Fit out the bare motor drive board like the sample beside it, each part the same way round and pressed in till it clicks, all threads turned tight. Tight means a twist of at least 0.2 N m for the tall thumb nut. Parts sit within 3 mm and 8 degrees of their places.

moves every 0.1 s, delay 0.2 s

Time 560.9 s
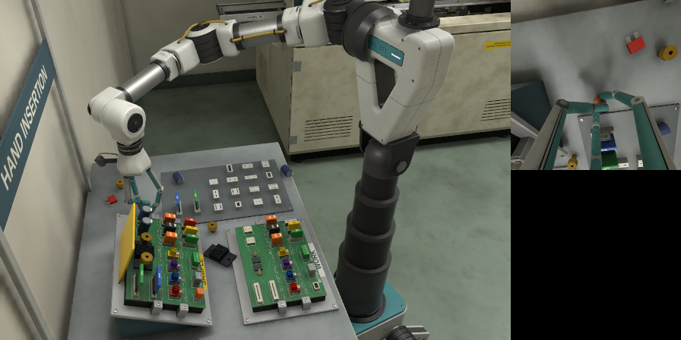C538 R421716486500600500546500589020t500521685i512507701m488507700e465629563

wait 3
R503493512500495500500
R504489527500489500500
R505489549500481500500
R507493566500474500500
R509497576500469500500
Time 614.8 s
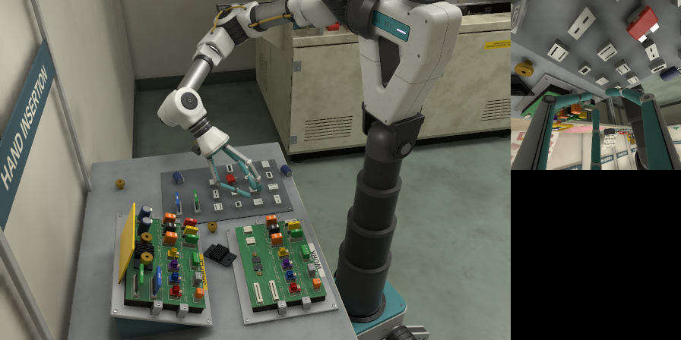C538 R495706494560575471576460552036t500485700i525514700m475515700e483629595

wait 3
R491504502
R480508504
R473511505
R474510504
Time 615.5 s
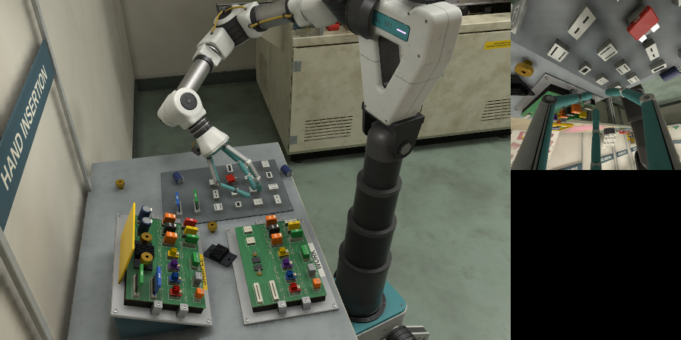C538 R494706494560574470575460552036t500485700i525514700m475515700e483630595

R483507503
R491503501
hold
hold
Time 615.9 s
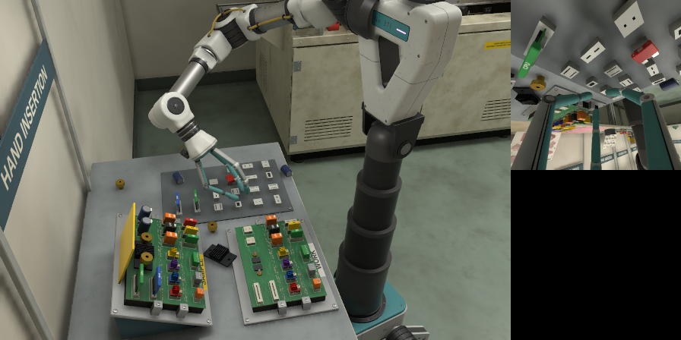C538 R486710495560574470575459552036t500485700i525514700m475515700e482631592

hold
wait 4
R501495501498496502500
R500491502496491503500
R499491504492484505500
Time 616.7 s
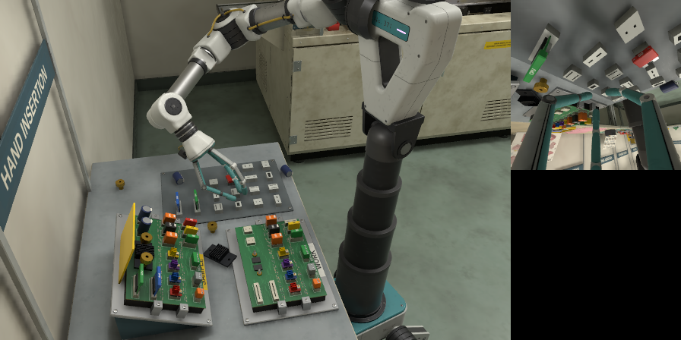C538 R485710495560574470575460552036t500485700i525514700m475515700e482631592

R499493505490479506500
R498496507487475507500
R497497507486472507500
R497498508485470507500
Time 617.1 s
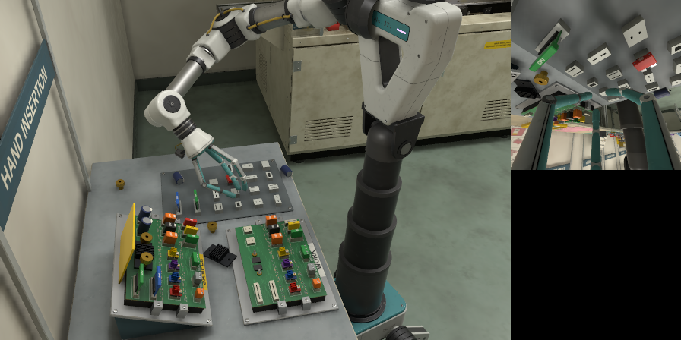C538 R484708497561575474569467564036t500485700i525514700m475515700e481630592

R497498508484469506500
R497498508484468505500
R497498509484468504500
R497498509484469504500
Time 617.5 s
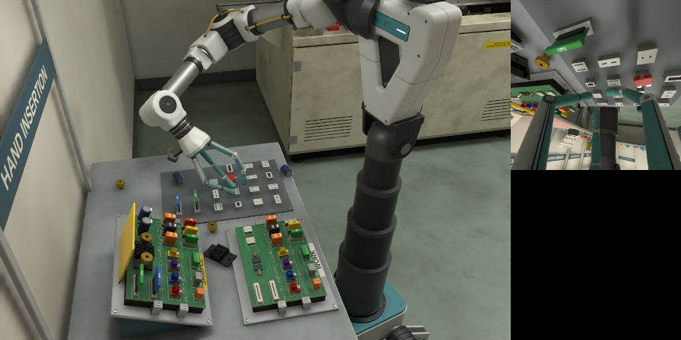C538 R483708500563576481546484587036t500485700i525514700m475515700e480631589

R498498508483469503500
R497497508483469502500
R497498508483469502500
R497498508483469501500e494498490
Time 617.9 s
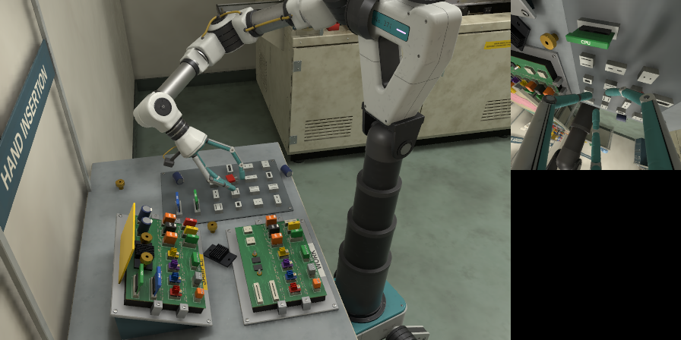C538 R482707503565575489514502599036t500485700i525514700m475515700e479631586

R497498508482469500500
R498498509482469499500
R497498508482469498500
R497498508482469498500
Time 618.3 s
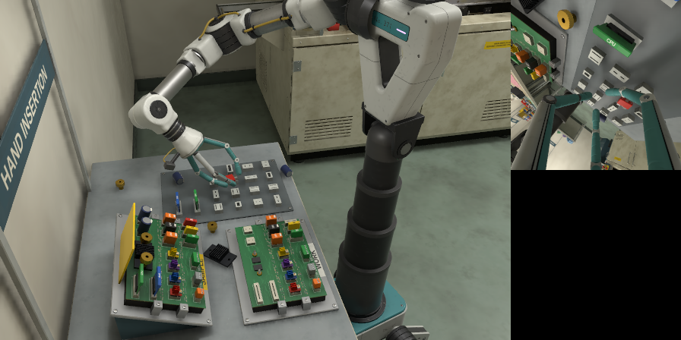C538 R481707507566575497480521596036t500485700i525514700m475515700e477631583

R497498508482469497500
R497498508482469496500
R498498509482470495500
R497498509481470494500
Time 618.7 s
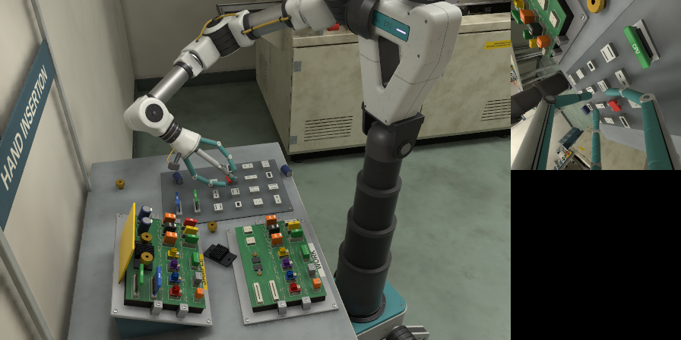C538 R479707510568573505451540577036t500485700i525514700m475515700e476631580

R497498508481470494500e494496489
R497498508481471493500e492492489
R497498508482471492500e490488487
R498499508482473492500e490488488
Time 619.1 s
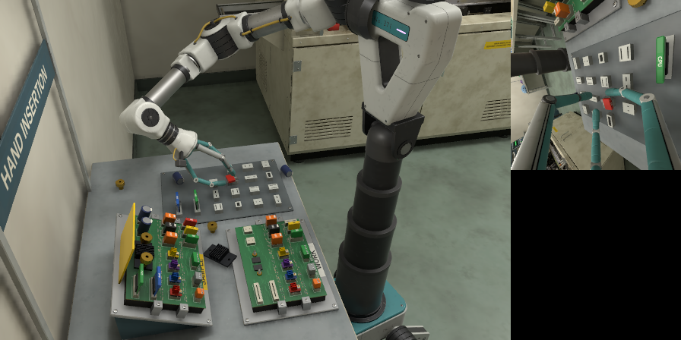C538 R478706513569571513433557547036t500485700i525514700m475515700e474632576

R498499508483474492500e492490489
R498499507484476492500e492490489
R498498507485478492500e493492490
R498498506486480492500e495495491
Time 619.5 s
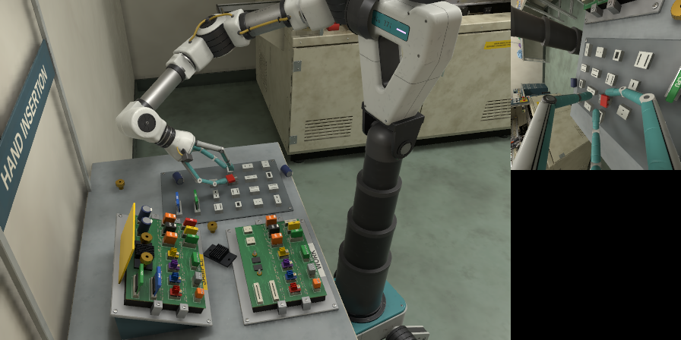C538 R477706517570568521429569513036t500485700i525514700m475515700e472628573

R499499505488483493500
R503505505491487494500
R505510505494491496500
R505510503
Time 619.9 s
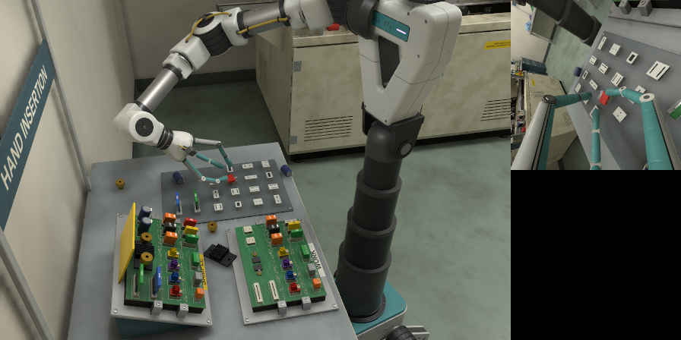C538 R476706519571566526435575488036t500485700i525514700m475515700e470626570

R504506502
R503502500499499500500
hold
hold
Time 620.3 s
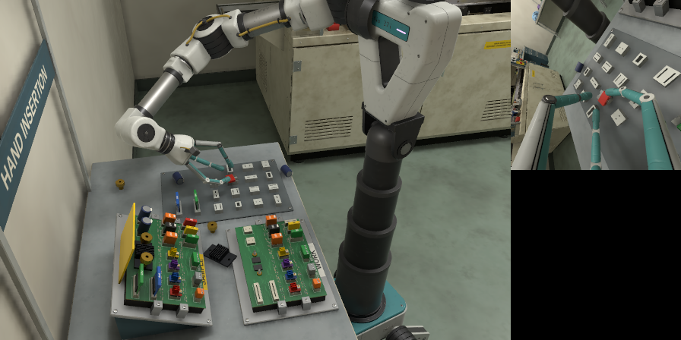C538 R477708521571564529440577477036t500485700i525514700m475515700e470627569

hold
Rt500508498
hold
Rt500508497
Rt500508497
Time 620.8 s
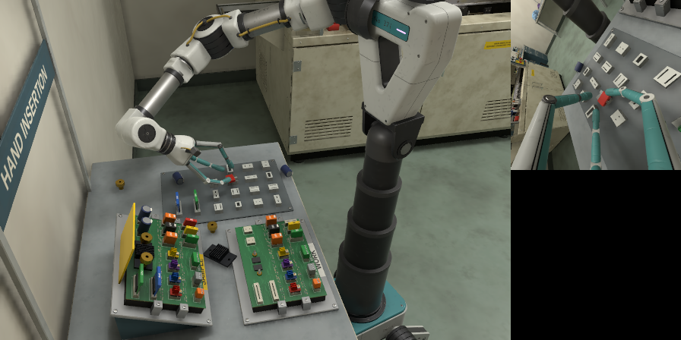C538 R477709521571564529440577476035t500487699i525514700m475515700e470628569

Rt500508497
Rt500508497
Rt500508497
Rt500507497
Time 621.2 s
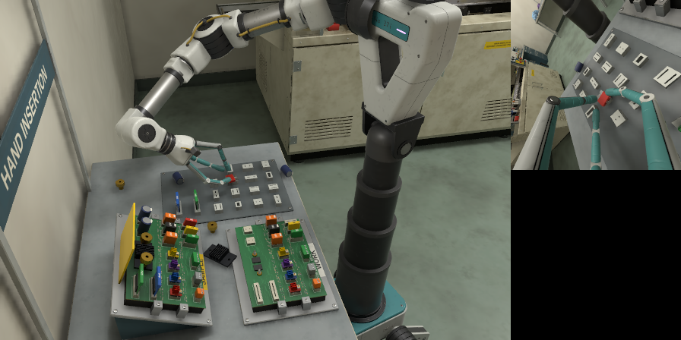C538 R477709521571564529440577476027t500499695i525514700m475515700e470628569

Rt500507497
Rt500506497
Rt500505498
Rt500505498
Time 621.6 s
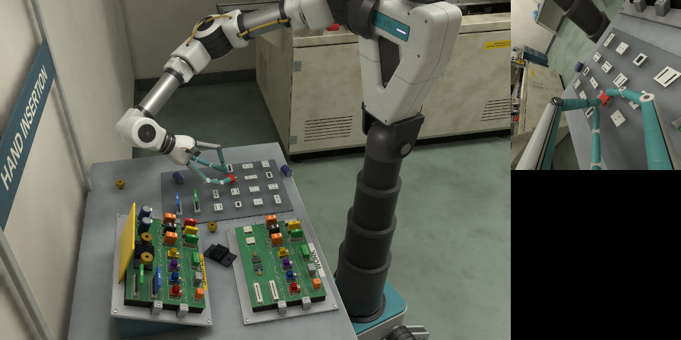C538 R477709521571564529440577476031t500508692i525514700m475515700e470628569

Rt500504499
Rt500504499
R502501500
R504505500
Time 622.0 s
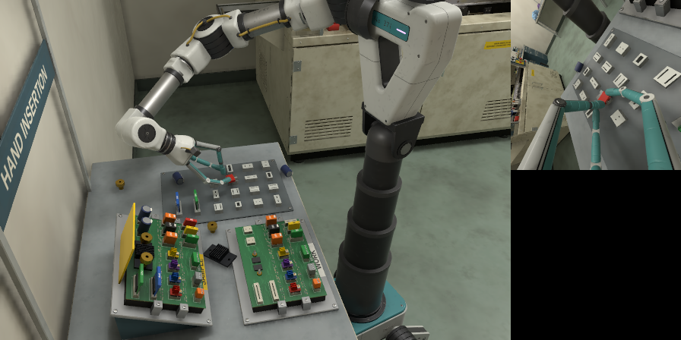C538 R477709521571564529440577476036t500515689i525514700m475515700e470628569

R505510500
R506512501
R506512501
R506510501
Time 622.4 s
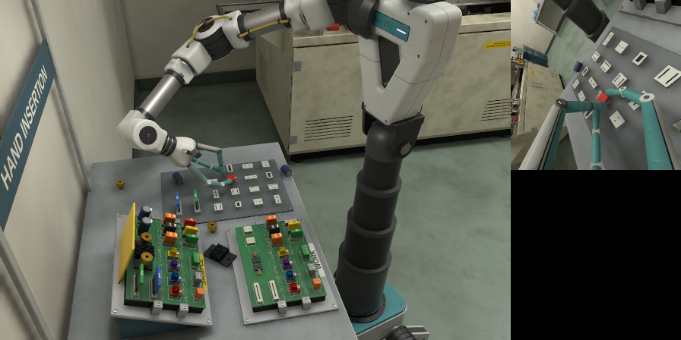C538 R477711521571564529440577476037t500517688i525514700m475515700e471628569

R505507500
hold
hold
hold
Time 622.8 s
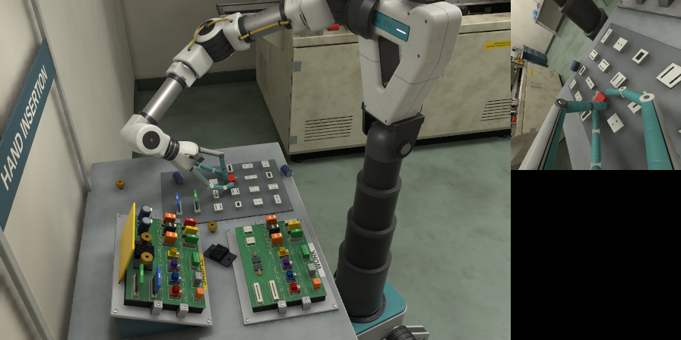C538 R479714521571564529441577476037t500517688i525514700m475515700e471630569

hold
Ri493496500m506496500
hold
Ri493496500m506496500
Ri494497499m506496499
Ri492496499m508496499
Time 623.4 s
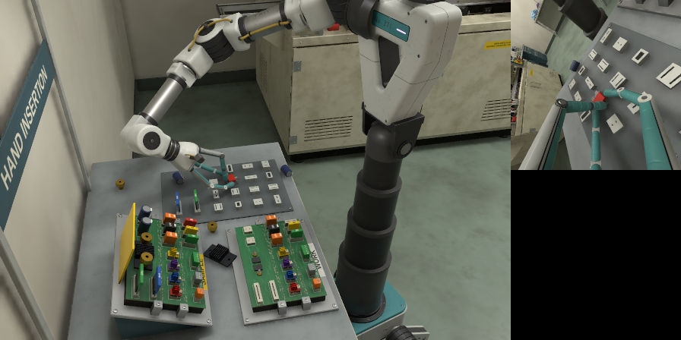C538 R479715521571564529440577476030t500517688i520512700m479512700e471630568

Ri491496498m509497499
Ri489497497m510499498
Ri488499497m513499497
Ri487501497m514501497
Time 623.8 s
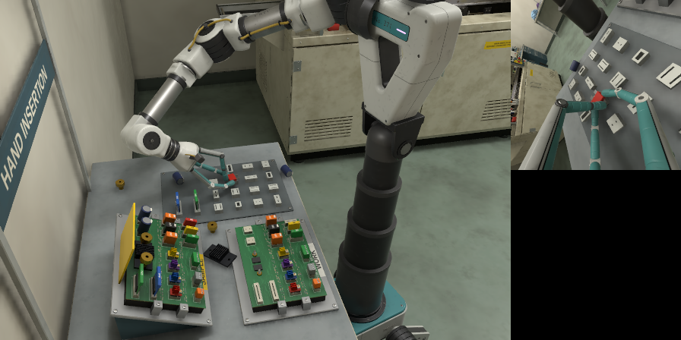C538 R479715521571564529440577476027t500517688i519508700m481509701e471630569

Ri486501497
hold
hold
R502495500
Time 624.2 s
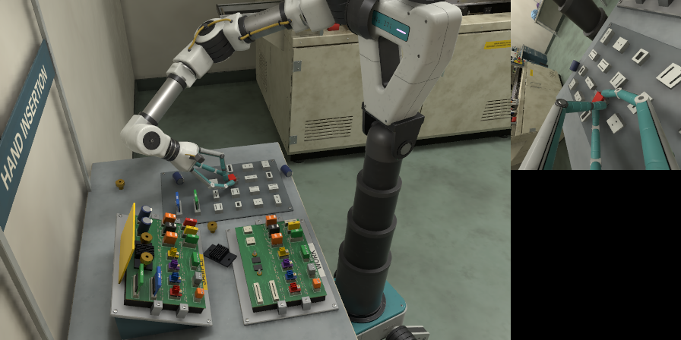C538 R479715521571564529440577476027t500517688i518509700m481511701e471630569

R502491500
R501488500
R501487500
R501490500
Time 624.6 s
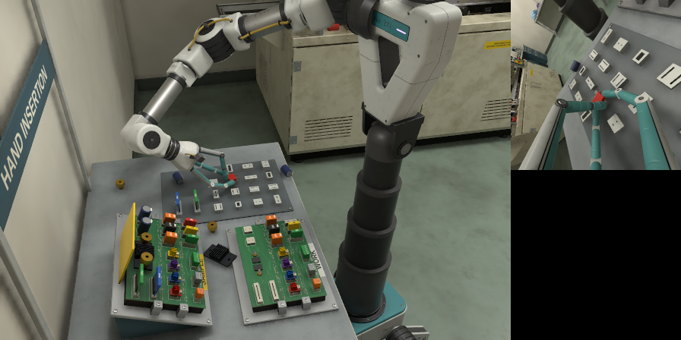C538 R479714521571564529440577476027t500517688i518510701m481511701e471630569

hold
hold
hold
hold
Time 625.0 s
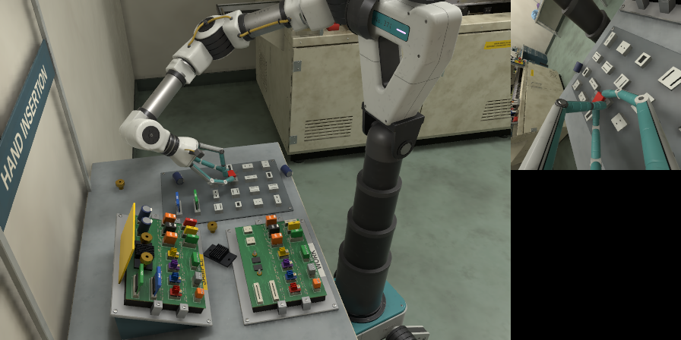C538 R479711521571564529440577476027t500517688i518510701m481511701e471628570

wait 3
R503493498503504502500
R505487496506509505500
R508486493510515509500
R510489491514520511500
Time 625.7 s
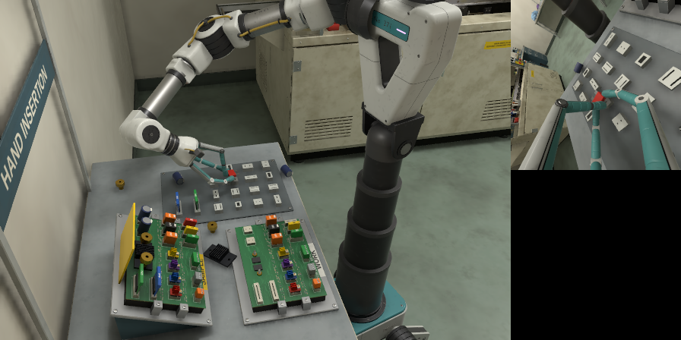C538 R479710521571564528439576478027t500517688i518510701m481511701e471628570

R512493489517525513500
R512495488519528513500
R513495488519529513500
R513495488519530512500
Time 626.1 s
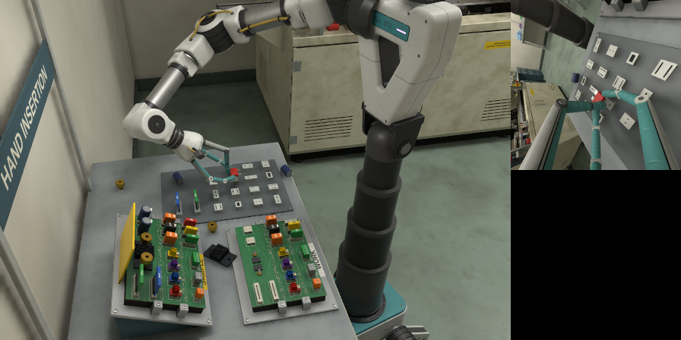C538 R482707518568569523428569504027t500517688i518510701m481511701e471626575

R513495488518531512500
R513496488518531511500e503491514
R513496488517532511500
R513496488517532510500
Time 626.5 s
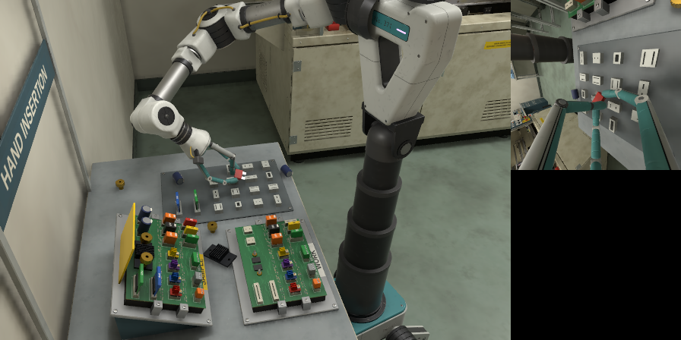C538 R485706514565574517426557537027t500517688i518510701m481511701e473624579

R513496488517533509500
R514496488516533508500
R514496488516534507500
R514496488515534507500
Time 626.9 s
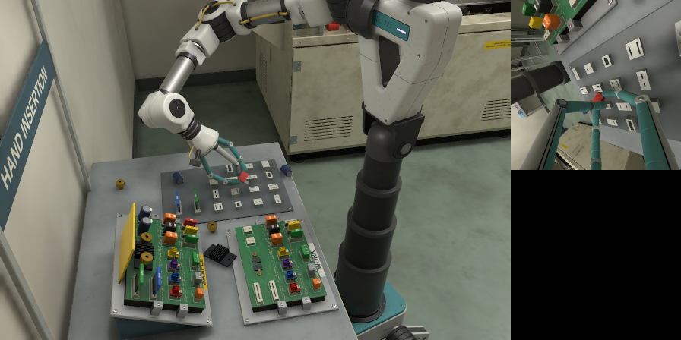C538 R489706510560579508442536573027t500517688i518510701m481511701e473622583

R514496488515535506500
R513496488514535505500
R513496488514535504500
R513495488513535503500
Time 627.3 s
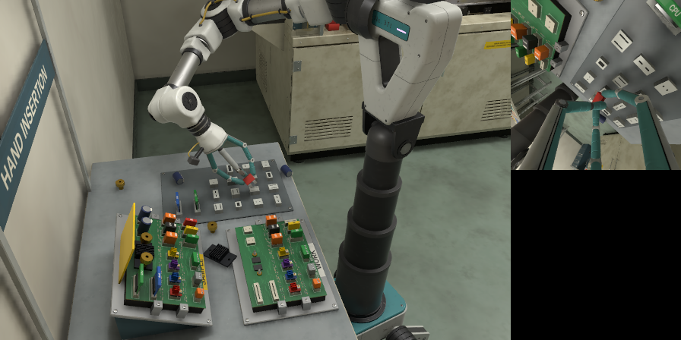C538 R492705505555583500472518594027t500517688i518510701m481511701e475620587

R513496488513535503500
R513496488513536502500
R514496488512536501500
R514496488511536500500e504492511
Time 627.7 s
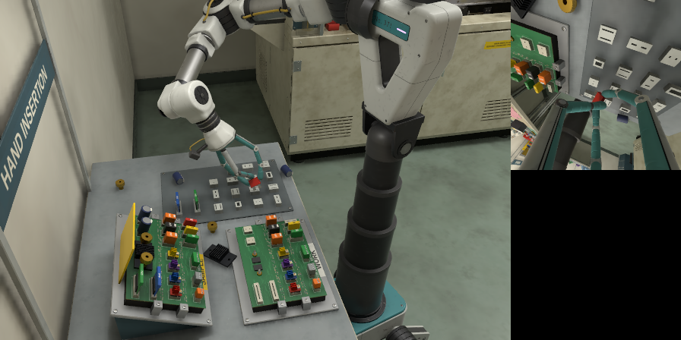C538 R496704501550586492510503599027t500517688i518510701m481511701e476619591

R514496489511536500500e504492511
R513496488510536499500
R514497488510537498500
R513497488509537497500
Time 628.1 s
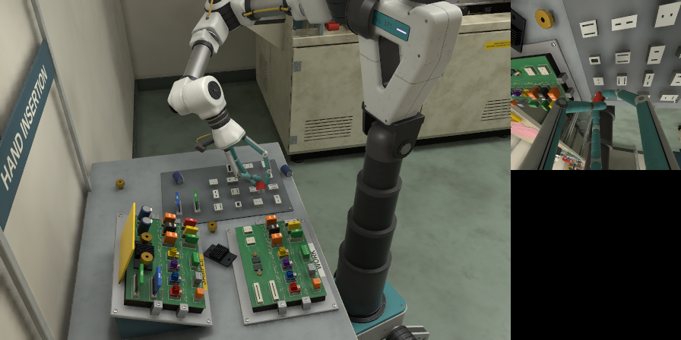C538 R499704497545588484548491588027t500517688i518510701m481511701e477618593

R514497489509537496500
R514496488508537495500
R514496488507537495500
R513497488507537494500
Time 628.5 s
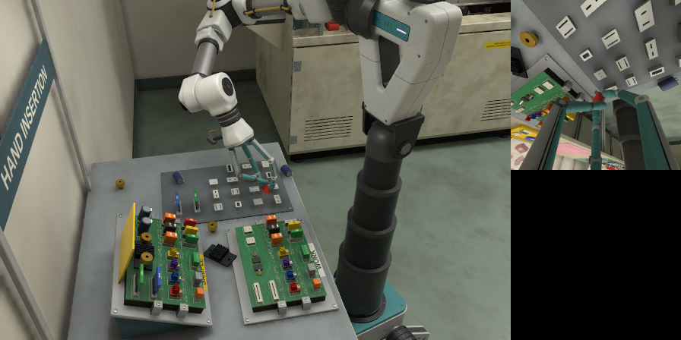C538 R503703493539589476578482560027t500517688i518510701m481511701e479617596

R513497488506536493500
R514497488506536492500
R514497488505536491500
R514497488505537491500
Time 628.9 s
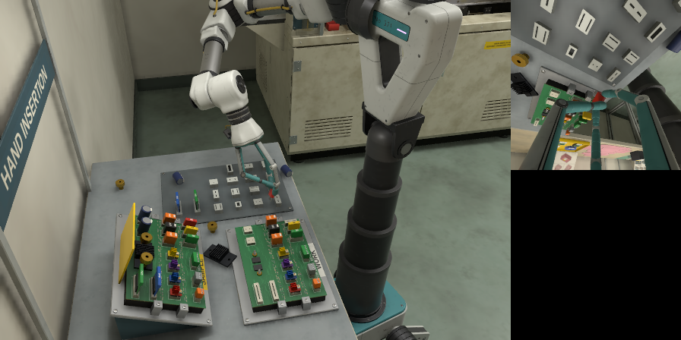C538 R506702489534588468593473523027t500517688i518510701m481511701e480617598

R514497488504536490500e504498506
R514497488503536489500e504498505
R513497488503536488500e505501506
R514497488502536488500e506504506
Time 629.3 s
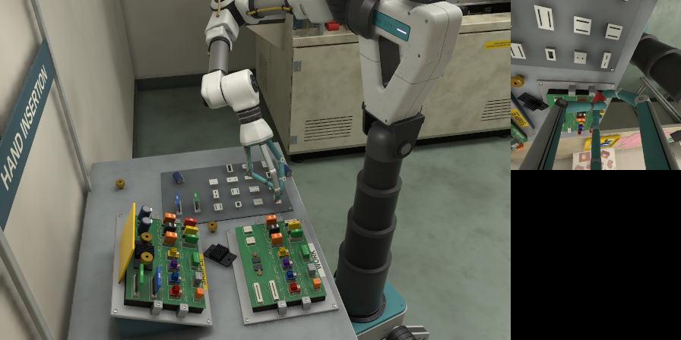C538 R510702485528587460592463484027t500517688i518510701m481511701e481618599

R514497488502536487500
R514497488501535486500
R514497488501535485500
R513497488500534485500
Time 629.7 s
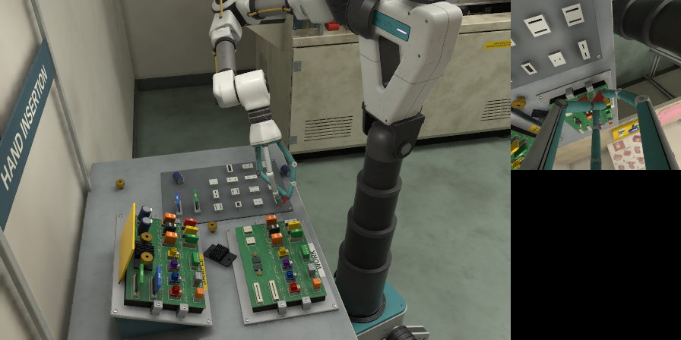C538 R514701481522585452572453450027t500517688i518510701m481511701e482619600

R513497489499532485500
R512498489499529486500
R510498491499523488500
R509498492499518491500e509511505
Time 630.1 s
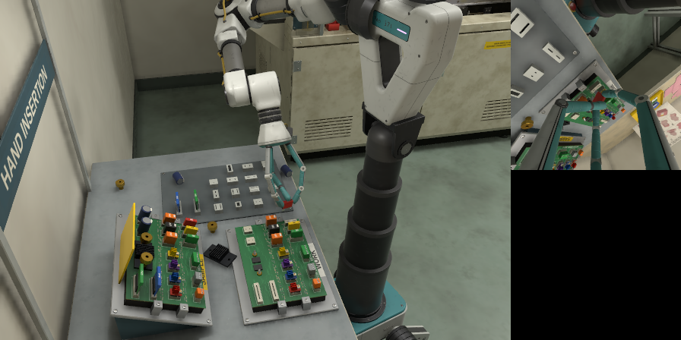C538 R517700477517582445541443428027t500517688i518510701m481511701e484623600

R508498493499514493500e519522509
R506502495499512494500e528531513
R505512498500509496500e528530512
R503518499500506497500
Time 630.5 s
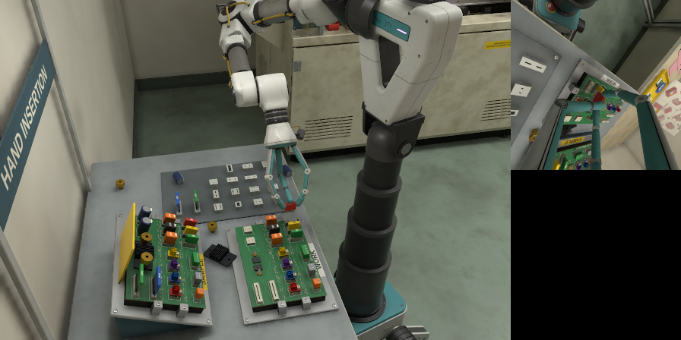C538 R519700474514580441519439423027t500517688i518510701m481511701e487627601

R502515499
hold
hold
hold
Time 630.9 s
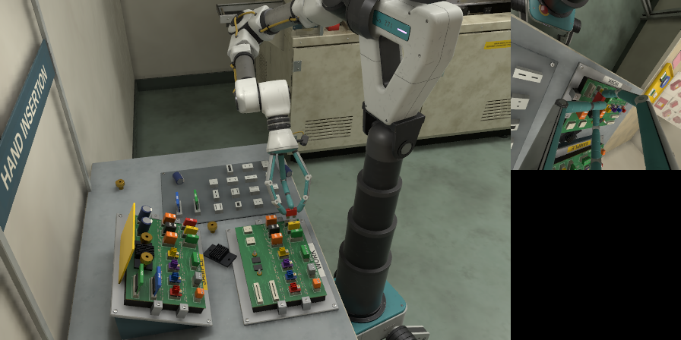C538 R520704473513579440512439422027t500517688i518510701m481511701e493636603

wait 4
R500500499501501494500
R498500499502502488500
R496501499503502484500
R496501499502502483500
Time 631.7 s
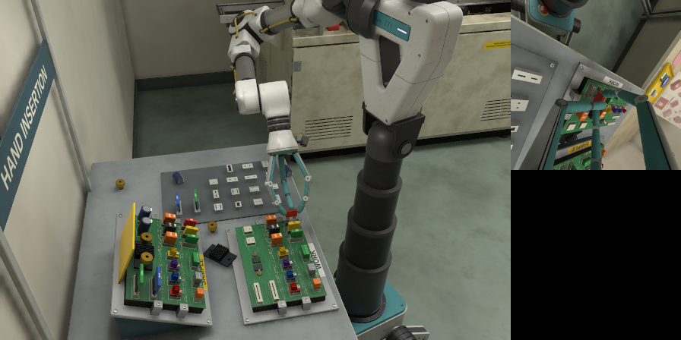C538 R520705473514579440511439422027t500517688i518510701m481511701e494636603

R498502498501501487500
R500502499
R501502499
hold
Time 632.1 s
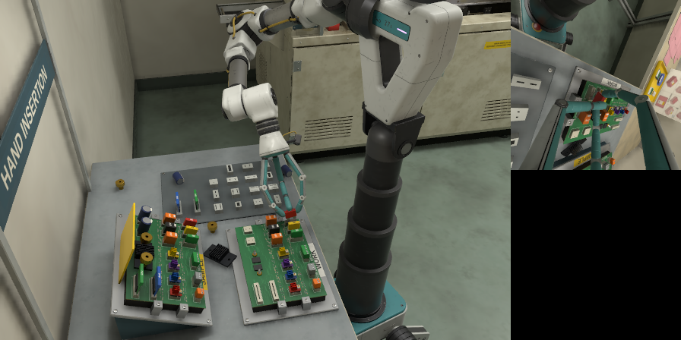C538 R519705473525578442500440420027t500517688i518510701m481511701e493636602

R501501499
R500500499
hold
R499499499
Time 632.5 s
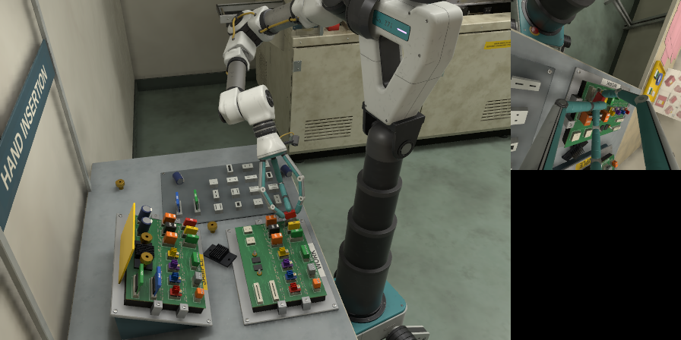C538 R519706473528577442497440420027t500517688i518510701m481511701e493636602

R500499499
hold
R503500499500501504500
R505501500499501508500
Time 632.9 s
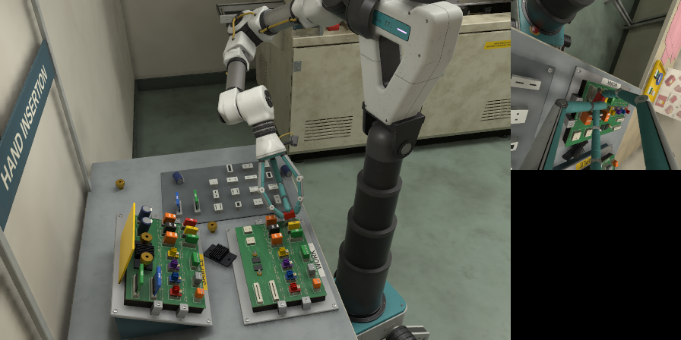C538 R518706473528577442497440420027t500517688i518510701m481511701e493636602

R507502500499500511500
R507503501498500513500
R508503501498500514500
R508503500498500514500e516511509
